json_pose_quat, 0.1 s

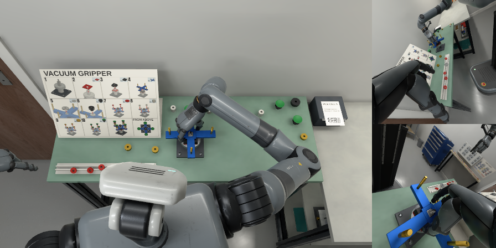R 421 -182 114, 1 -1 -100, -28 96 -1, 39, tips 17 8 124, 27 84 125, 6 44 75, -13 40 67. L 347 377 272, -1 1 -100, -33 94 1, 71, tips 17 13 122, 29 -105 124, 6 -44 76, -13 -40 71. Camera -39 -46 1141, 43 -12 -89, -25 -97 0
{"right": {"position": [0.421, -0.182, 0.114], "rotation": [0.002, -0.140, 0.990, -0.004], "gripper": 0.039, "thumb": [0.017, 0.008, 0.124], "index": [0.027, 0.084, 0.125], "middle": [0.006, 0.044, 0.075], "ring": [-0.013, 0.040, 0.067]}, "left": {"position": [0.347, 0.377, 0.272], "rotation": [0.004, 0.170, -0.985, -0.004], "gripper": 0.071, "thumb": [0.017, 0.013, 0.122], "index": [0.029, -0.105, 0.124], "middle": [0.006, -0.044, 0.076], "ring": [-0.013, -0.040, 0.071]}}

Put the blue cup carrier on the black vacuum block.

{"right": {"position": [0.421, -0.181, 0.117], "gripper": 0.038, "thumb": [0.017, 0.009, 0.124], "middle": [0.006, 0.044, 0.074]}, "left": {"position": [0.349, 0.375, 0.272], "gripper": 0.069, "thumb": [0.017, 0.010, 0.123], "index": [0.029, -0.100, 0.124], "middle": [0.006, -0.044, 0.075], "ring": [-0.013, -0.040, 0.067]}}
